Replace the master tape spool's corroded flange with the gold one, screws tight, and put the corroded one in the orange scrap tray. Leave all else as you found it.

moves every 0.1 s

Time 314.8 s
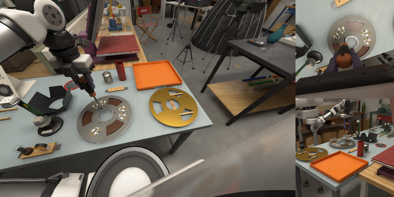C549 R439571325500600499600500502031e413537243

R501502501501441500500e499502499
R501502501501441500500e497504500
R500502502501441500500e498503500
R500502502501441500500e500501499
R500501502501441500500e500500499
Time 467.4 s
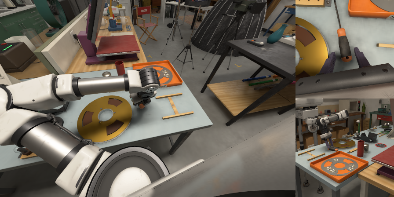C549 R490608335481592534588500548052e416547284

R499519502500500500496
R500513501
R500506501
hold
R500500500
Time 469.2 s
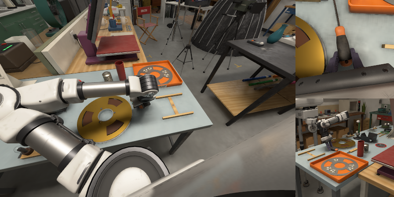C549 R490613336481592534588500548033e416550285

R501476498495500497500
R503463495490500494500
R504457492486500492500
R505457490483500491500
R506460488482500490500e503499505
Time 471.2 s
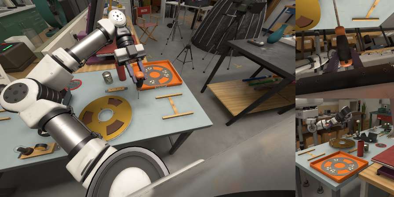C549 R493564328538562431587500549033e422552296

R493518513485500492500e509479501
R495518509490500495500e508484502
R498512503e503493501
R500510500
R499512500501500501500
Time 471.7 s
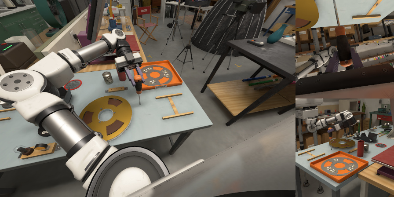C549 R491572332543548423587500549033e424547297

R499510501503500502500
R499510502507500504500
R500511502512500507500
R499510502516500510500
R499509502519499511500
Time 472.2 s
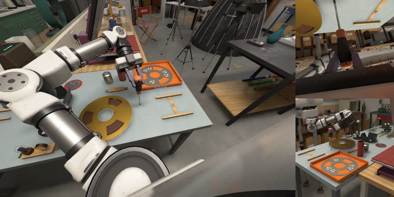C549 R491574332540557428588499548033e424544295

R499508503520499511500
R498507503519499511500e497492487
R498506504519500511500e495497488
R498506503519500511496e496493487
R498506503519500511500e496494487
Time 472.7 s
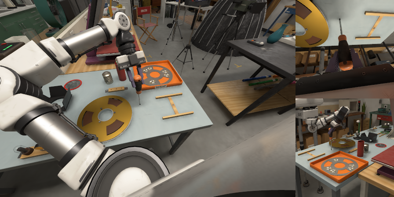C549 R490575333526585454588500548032e423538288

R498505503519499511500e494499488
R498504504519499511500e496497488
R498504504519499511500e497495488
R498504503518500511500e495501492
R498504503519500511500e495501492
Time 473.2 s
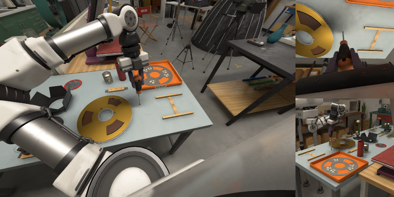C549 R489576335511597481587500549032e421537283

R498504503518500510500e498495489
R499504502512500507500
R499503502
hold
hold
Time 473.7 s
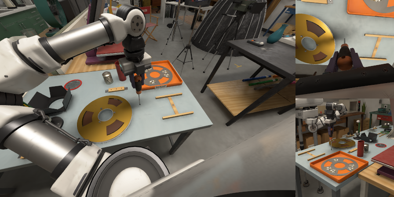C549 R489577335501600499588500548032e420535280

R500497500501500501490
R499491500501498501500
R495484498501492500500e501496496
R489480495500484500500e496502494
R476481489500472500500e492500478
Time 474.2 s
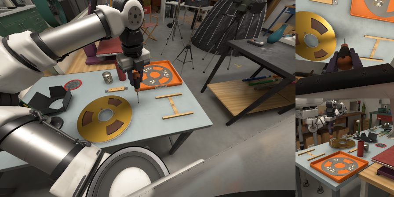C549 R487571334500600500582500558031e420535278

R463485483500463500500e490494459
R455489479500459500500
R454492479500460500500
R454496479499460500500
R454499479499460500500e492509457
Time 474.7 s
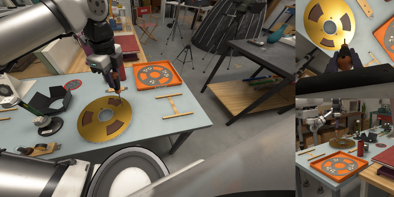C549 R466566325500600500526500596031e416531253

R456505481500458500500e492514463
R462510484500459500500e494514468
R477508490500472500500e498506479
R492504496
R499501500
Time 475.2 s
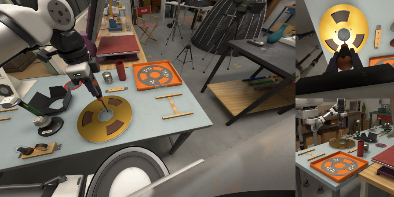C549 R450569318500600501472499596031e413537240

hold
R501499500
R508500501
R515501503
R519502504
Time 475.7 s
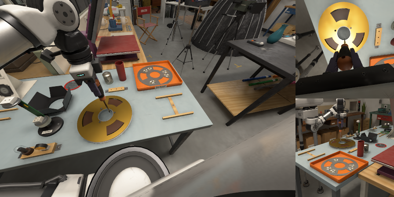C549 R452569318500600500473500596031e414536241

R517502503e499501514
R511502502e497505511
R504503501500501500500e497506506
R500506500500507500500
R500509499500516500500
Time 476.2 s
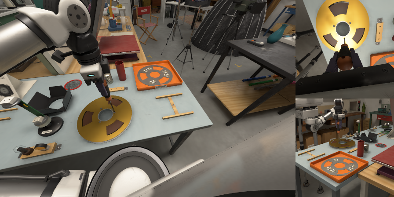C549 R458571319500600500476500597031e413537246

R500508500500532500500
R500507500500548500500e491521511
R499507501499557500500e494515507
R499507501499558500500e497507501
R499507501500558500500e498505499
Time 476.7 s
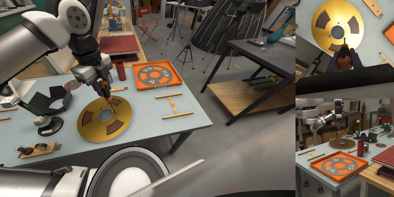C549 R458571319500600500544500590031e410543250

R499507500500559500500e499501496
R499507501500559500500e498504498
R500507501500559500500e498506500
R500507501500559500500e498505499
R499507501500559499500e500501496
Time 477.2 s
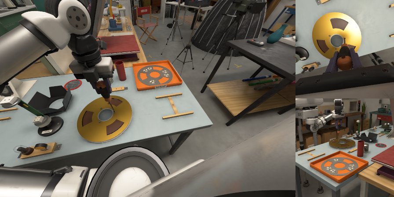C549 R458571319499600500600501498031e410543250

R499507501500559499500e499502497
R500507501500559499500e498506500
R500507501500559500500e498505500
R500507501500558499500e499504499
R500507501499558499500e499502499
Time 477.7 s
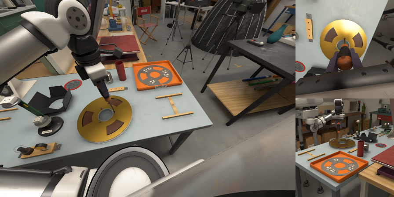C549 R457571319499600500550501414031e410543249

R500507501499559499500e499503500
R500507501499559499500e498506503
R500507501499559499500e498505500
R501507501499559499500e499503500
R501507501499559500500e499502499
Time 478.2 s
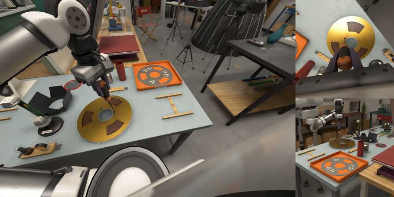C549 R457571320499600500452500412031e410543250

R501506501499559500500e498503499
R501506501499559499500e499501498
R500506500499559499500e497507501
R501506500499555500500e498504500
R500506500499536500500e499502499
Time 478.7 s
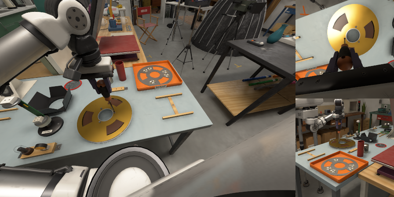C549 R458571320499600500401500485031e410544250

Re500500498
R500506500500503499500
hold
hold
R500500501499493500500
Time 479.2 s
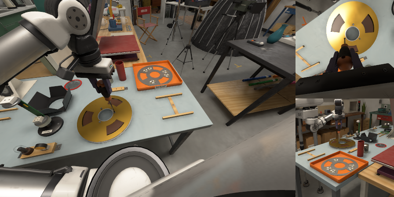C549 R458571320499600501400499507031e410543250

R500495501499484499500
R500494500500467499500e511477486
R500495499501452500500e511477485
R500498499500444500500e505489492
R500500500500442499500e501497498
